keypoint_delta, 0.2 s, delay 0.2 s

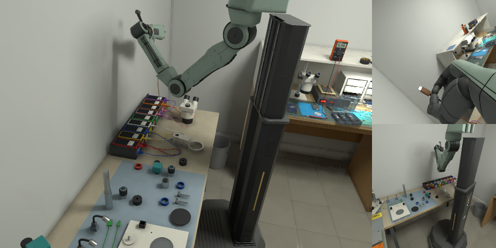R -169 398 1693, -30 34 89, 95 0 32, 0, tips 22 47 129, 25 64 131, 8 54 77, -13 52 69. Base. Camera 1745, 3 52 86, 100 -6 0

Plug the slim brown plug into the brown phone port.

R444492439499518492507518495t501509495i501492495m500500500r500500500 B500500500
